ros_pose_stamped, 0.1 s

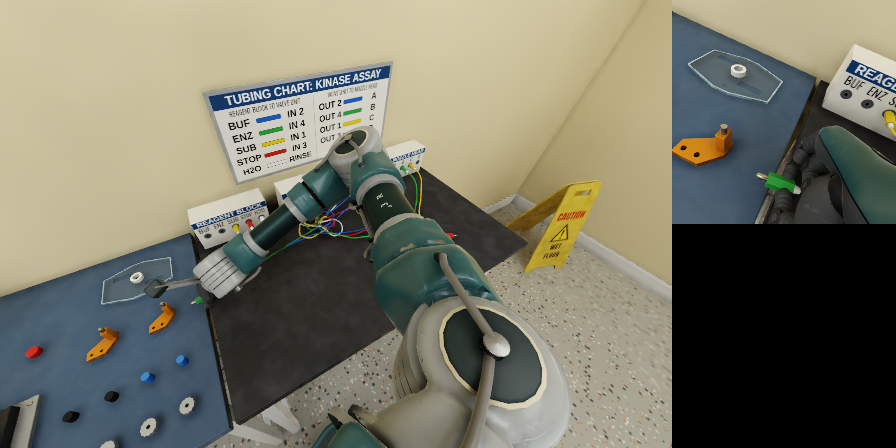R 537 -75 22, 4 32 -95, 95 -30 -7, 0, tips 17 36 105, 19 57 106, 6 45 62, -10 43 55, -22 42 51. Base. Head -49 46. Camera 106 -67 595, 45 -52 -72, -76 -65 0
pose: {position: {x: 0.5373, y: -0.0750, z: 0.0221}, orientation: {x: -0.800, y: -0.577, z: -0.111, w: 0.121}}
gripper: {position: 0.0002}
thumb: {thumb_x: 0.0174, thumb_y: 0.0361, thumb_z: 0.1051}
index: {index_x: 0.0186, index_y: 0.0573, index_z: 0.1064}
middle: {middle_x: 0.0062, middle_y: 0.0452, middle_z: 0.0623}
ring: {ring_x: -0.0098, ring_y: 0.0432, ring_z: 0.0552}
little: {little_x: -0.0218, little_y: 0.0417, little_z: 0.0508}
base: {forward: 0.0000, left: 0.0000, turn_left: 0.000}
head: {pan: -0.858, tilt: 0.803}

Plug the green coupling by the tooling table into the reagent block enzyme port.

pose: {position: {x: 0.5369, y: -0.0718, z: 0.0223}, orientation: {x: -0.799, y: -0.579, z: -0.110, w: 0.121}}
gripper: {position: 0.0000}
thumb: {thumb_x: 0.0225, thumb_y: 0.0552, thumb_z: 0.0940}
index: {index_x: 0.0223, index_y: 0.0399, index_z: 0.0953}
middle: {middle_x: 0.0062, middle_y: 0.0453, middle_z: 0.0620}
ring: {ring_x: -0.0108, ring_y: 0.0429, ring_z: 0.0554}
little: {little_x: -0.0214, little_y: 0.0417, little_z: 0.0510}
base: {forward: -0.0001, left: 0.0001, turn_left: 0.000}
head: {pan: -0.857, tilt: 0.803}
